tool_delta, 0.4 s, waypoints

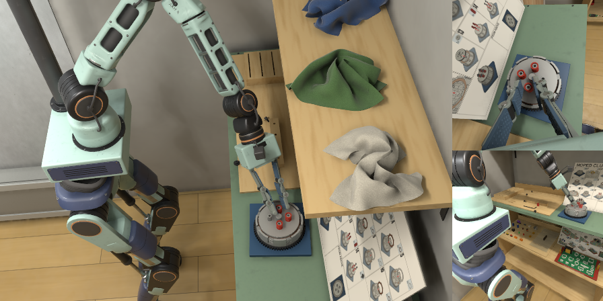R 26 1161 759, 28 78 -56, -89 -1 -46, 23. Base. Camera 2109, -7 77 63, 100 9 0

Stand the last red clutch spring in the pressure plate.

R507498506500500500500 B496506500
